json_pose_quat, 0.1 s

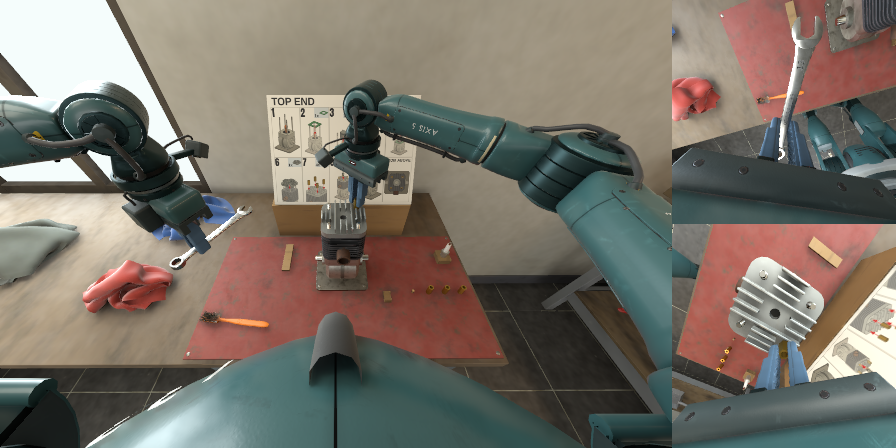R 520 -50 253, 0 0 -100, 72 70 0, 12. L 356 238 291, 0 0 -100, -50 -86 0, 12. Base. Head 0 46. Camera 110 0 592, 70 0 -72, 0 -100 0
{"right": {"position": [0.520, -0.050, 0.253], "rotation": [0.001, 0.389, 0.921, 0.002], "gripper": 0.012}, "left": {"position": [0.356, 0.238, 0.291], "rotation": [0.002, 0.966, -0.260, 0.002], "gripper": 0.012}, "base": [0.000, 0.000, 0.000], "head": [-0.001, 0.801]}

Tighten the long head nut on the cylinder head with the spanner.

{"right": {"rotation": [0.002, 0.472, 0.882, 0.001], "gripper": 0.000}, "left": {"gripper": 0.000}}
